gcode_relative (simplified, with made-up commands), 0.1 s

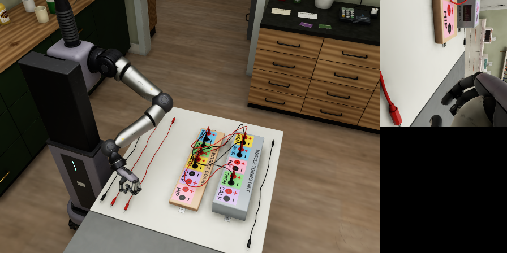R -316 -408 72, -60 -8 -80, 12 -99 1, 10, tips 15 23 91, 15 55 91, 6 36 62, -8 34 55. Base. Camera -942 -895 1185, 68 25 -69, 35 -94 1

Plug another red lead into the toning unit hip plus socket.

G91 G1 X-0.6 Y1.0 Z-6.3 A0.0 B0.0 C0.0 S9.8
